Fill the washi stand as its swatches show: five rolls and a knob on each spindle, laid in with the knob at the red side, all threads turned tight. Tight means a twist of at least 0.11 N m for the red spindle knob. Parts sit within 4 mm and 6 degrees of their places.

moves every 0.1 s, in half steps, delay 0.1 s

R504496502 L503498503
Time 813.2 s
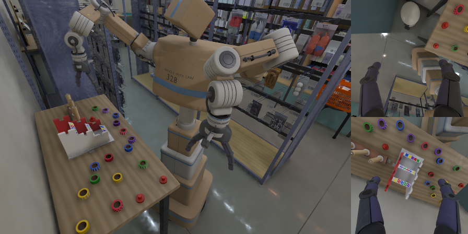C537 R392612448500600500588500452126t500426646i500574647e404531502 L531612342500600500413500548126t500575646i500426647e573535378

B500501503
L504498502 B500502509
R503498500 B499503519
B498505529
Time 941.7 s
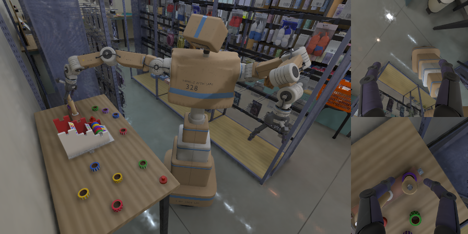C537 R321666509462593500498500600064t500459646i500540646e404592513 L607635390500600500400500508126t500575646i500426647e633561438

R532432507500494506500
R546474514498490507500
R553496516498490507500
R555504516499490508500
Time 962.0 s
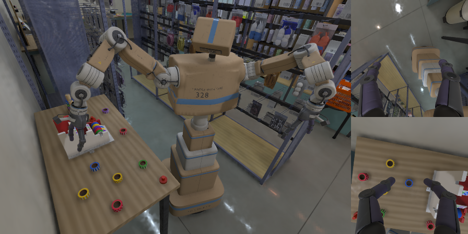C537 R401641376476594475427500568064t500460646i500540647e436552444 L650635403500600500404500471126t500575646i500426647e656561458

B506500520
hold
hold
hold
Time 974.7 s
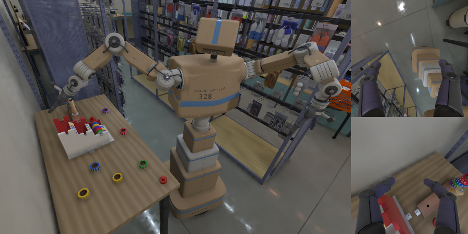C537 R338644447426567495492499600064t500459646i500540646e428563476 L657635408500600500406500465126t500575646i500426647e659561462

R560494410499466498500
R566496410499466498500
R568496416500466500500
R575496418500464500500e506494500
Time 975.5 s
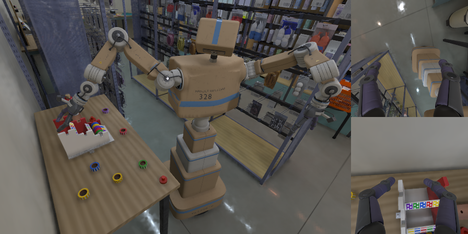C537 R366642409437567461446499584064t500459646i500540646e432558473 L657635408500600500406500465126t500575646i500426647e659561462

R590516440499468498500
R588534446500468500500
R585546452500470500500
R588552455499470498500
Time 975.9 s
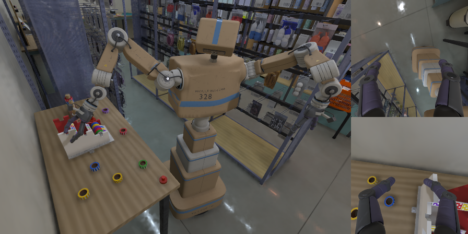C537 R385646395448567447428499570064t500459646i500540646e431558471 L658635408500600500406500465126t500575646i500426647e659561462

R589552459499472498500
R588552462500472500500
R592552464500472500500e467554470
R591552468499474498500
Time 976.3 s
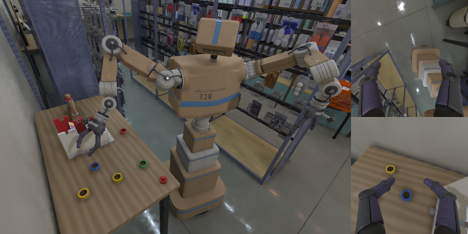C537 R404658385460567437415500553064t500459646i500540646e425567466 L657635408500600500406500465126t500575646i500426647e659561462

R593550471499474498500
R595548473500474500500
R594548475500474500500
R585548480500478500500
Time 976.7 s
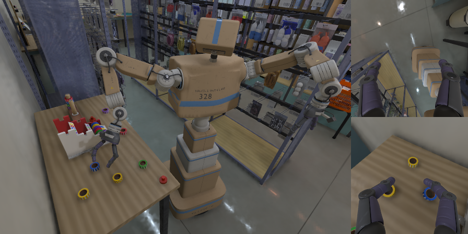C537 R423670377473567431407500536064t500459646i500540646e419578458 L657635408500600500406500465126t500575646i500426647e659561462

R561540488499484498500
R535530494499490498500
R516518500
R507506502
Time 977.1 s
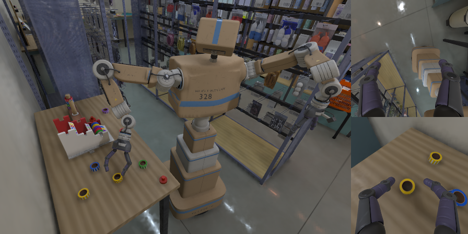C537 R437679374482567428403500525064t500459646i500540646e417588449 L657635408500600500406500465126t500575646i500426647e660561462

R504500502
hold
hold
hold
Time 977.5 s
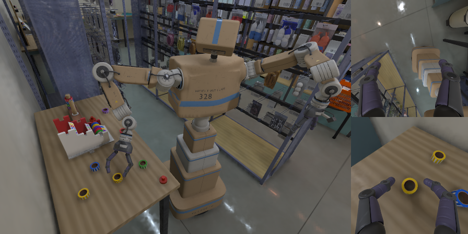C537 R438680373482567428403500524064t500459646i500540646e417590447 L657635408500600500406500465126t500575646i500426647e659561462

hold
R501496504
hold
R501496504
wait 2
R501510504t500505500i500495500
R501522504
R500532503498498501500t500505500i500495500
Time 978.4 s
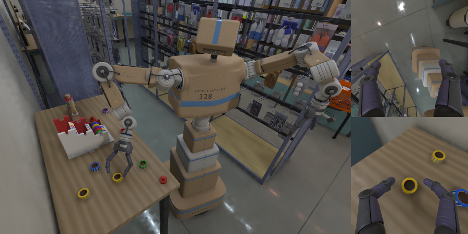C537 R438681374482567428403500524062t500461646i500539647e417590447 L658635408500600500406500465126t500575646i500426647e659561462

R498536501t500505500i500495500e508524454
R501530502i500495500e513514444
R503522503t500504500i500495500e512514458
R501510504t500504500i500495500e506510479
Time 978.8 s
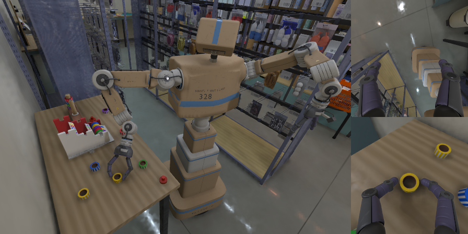C537 R437688373483567428403500523049t500467646i500533647e418594439 L657635408500600500406500465126t500575646i500426647e659561462

Rt500504500i500495500
Rt500504500i500495500
Rt500501500i500499500
Rt500504499i500493498
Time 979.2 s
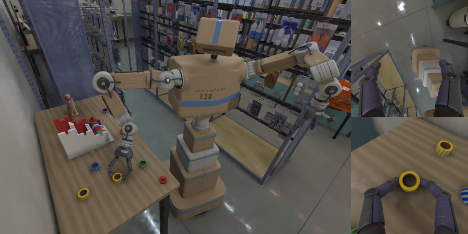C537 R437690374483567427403500523041t500471646i500528647e419595436 L657635408500600500406500465126t500575646i500426647e660561462

R495482504500502500500t500508498i500486496
R487462506500504500500t500511497i500483495
R465446514500510500500
R440438519500516500500t500512497i500484496
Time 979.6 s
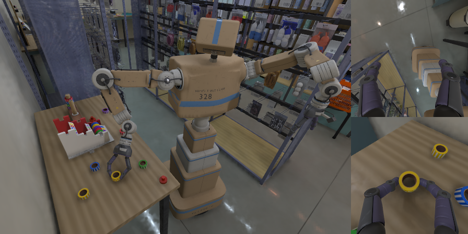C537 R435685374481567428403500526039t500472646i500527646e419592438 L657635408500600500406500465126t500575646i500426647e659561462

R423438526500520500500
R414438528500522500500
R411438531500524500500
R412436532500526500500
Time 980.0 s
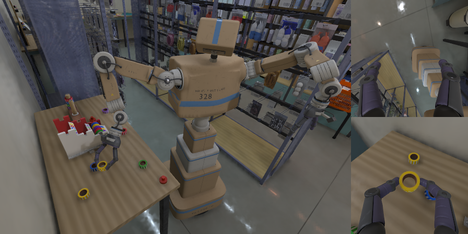C537 R418673379471567432408500539038t500472646i500527646e421576446 L657635408500600500406500465126t500575646i500426647e659561462

R413436537501526502500
R417436538501526502500
R417434541498526501500
R418434543498526501500
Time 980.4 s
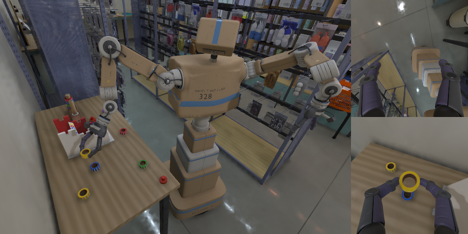C537 R400660387458567438417500556038t500472646i500527646e428561452 L657635408500600500406500465126t500575646i500426647e659561462

R418434546500526500500
R424436546500526500500
R422442553501528502500
R420452557501530502500
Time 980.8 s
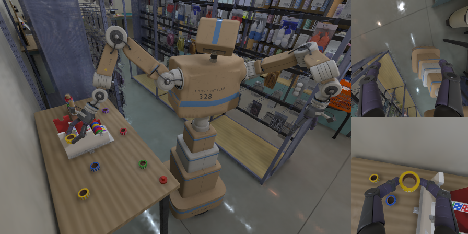C537 R383647397447567447429500571038t500472646i500527646e435551457 L657635408500600500406500465126t500575646i500426647e659561462

R417466562500532500500
R417482570500534500500
R418492577500534500500
R422496579501534502500
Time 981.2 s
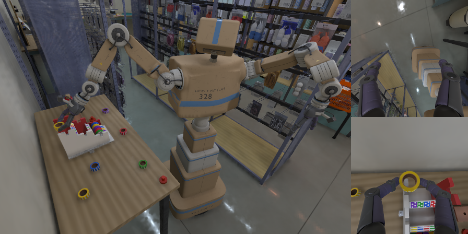C537 R365642410437567461447500585038t500472646i500527646e437549459 L657635408500600500406500465126t500575646i500426647e659561462

R426496583501534502500
R432498584501534502500
R436498588498534501500
R438500594498534501500
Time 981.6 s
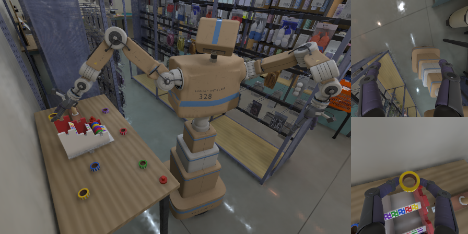C537 R349642428429567478470500595038t500472646i500527646e434552459 L657635408500600500406500465126t500575646i500426647e659561462

R444502595500532500500e481524511
R448504596501532502500e481526511
R452506598501534502500e479528510
R456506600501532502500
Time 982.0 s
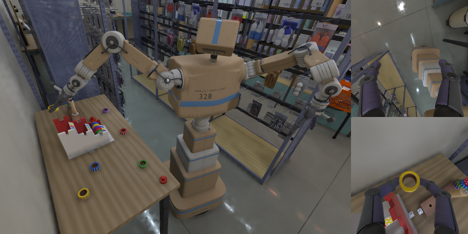C537 R337643448426567494493500600038t500472646i500527646e431557462 L657635408500600500406500465126t500575646i500426647e659561462

R461506603500532500500
R464506603500532500500
R467504606501532502500
R471504608501530502500
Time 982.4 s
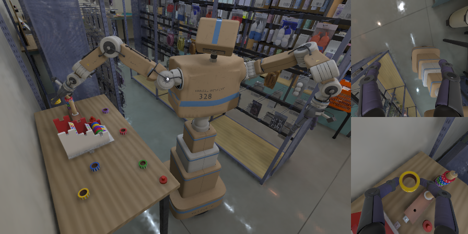C537 R329645470427567512516500599038t500472646i500527646e426563465 L657635408500600500406500465126t500575646i500426647e659561462

R475506610500530500500
R478506610500530500500
R483506604500528500500
R486506598501526502500e487552534
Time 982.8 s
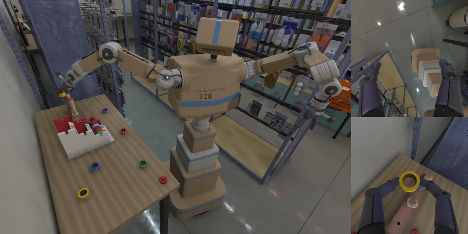C537 R324646494431567527537500593038t500472646i500527646e423571469 L657635408500600500406500465126t500575646i500426647e659561462

R491512576501518502500e489550533
R497518549500512500500e491544526
R499514527e493530514
R500506513500504500500e498518507
